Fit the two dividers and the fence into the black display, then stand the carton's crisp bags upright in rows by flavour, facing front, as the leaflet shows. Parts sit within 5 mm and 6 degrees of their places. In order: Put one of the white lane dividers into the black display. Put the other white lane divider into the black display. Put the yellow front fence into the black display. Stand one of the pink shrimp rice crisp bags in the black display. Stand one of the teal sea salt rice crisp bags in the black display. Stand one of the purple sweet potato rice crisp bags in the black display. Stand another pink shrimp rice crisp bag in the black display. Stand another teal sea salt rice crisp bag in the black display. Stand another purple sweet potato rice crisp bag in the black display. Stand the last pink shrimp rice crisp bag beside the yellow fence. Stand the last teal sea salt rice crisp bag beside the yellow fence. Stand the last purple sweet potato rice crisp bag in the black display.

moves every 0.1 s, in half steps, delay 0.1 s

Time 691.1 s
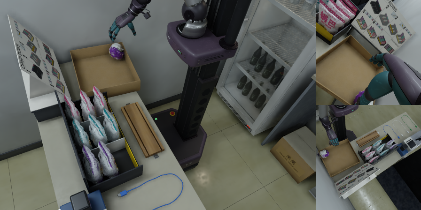C550 R469698529496600506411500454096t515481619i521613620m504613622r488613618l472611598e516564526

Rt500499499
Rt501499500
Rt499500500
hold
Rt501500500
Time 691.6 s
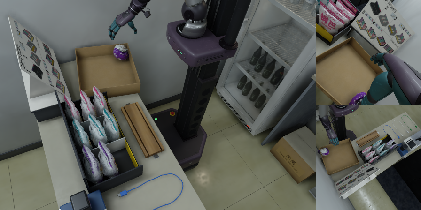C550 R470697529497600506411500454096t514479619i521614620m504615621r488614617l472612597e518563525

Rt502500500
hold
hold
hold
hold
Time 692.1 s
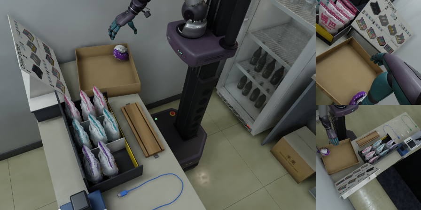C550 R470697529497600506411500454096t515480619i521614620m504615621r488614617l472612597e518563525

hold
hold
hold
hold
hold
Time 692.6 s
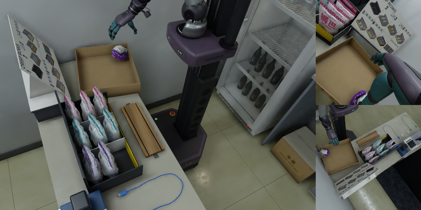C550 R470697529497600506411500454096t515480619i521614620m504615621r488614617l472612597e518563525

hold
hold
hold
hold
hold
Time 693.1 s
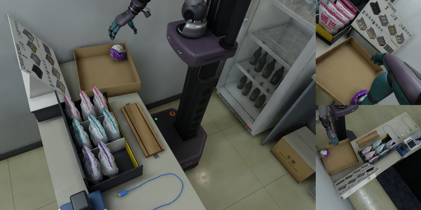C550 R470697529497600506411500454096t515480619i521614620m504615621r488614617l472612597e518563525

hold
hold
hold
hold
hold
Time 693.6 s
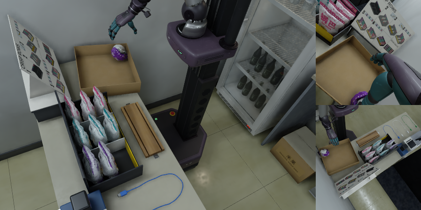C550 R470697529497600506411500454096t515480619i521614620m504615621r488614617l472612597e518563525

hold
hold
hold
hold
hold
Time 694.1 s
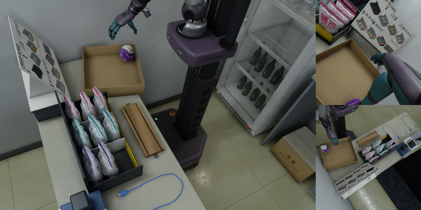C550 R470697529497600506411500454096t515480619i521614620m504615621r488614617l472612597e518563525

hold
hold
hold
hold
hold
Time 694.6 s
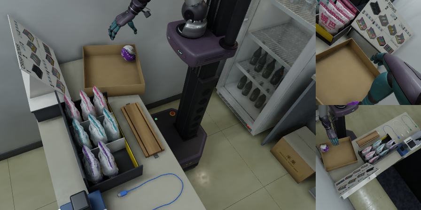C550 R470697529497600506411500454096t515480619i521614620m504615621r488614617l472612597e518563525

hold
hold
hold
hold
hold
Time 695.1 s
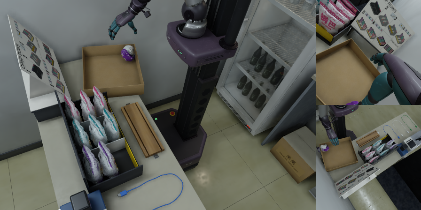C550 R470697529497600506411500454096t515480619i521614620m504615621r488614617l472612597e518563525

hold
hold
hold
hold
hold
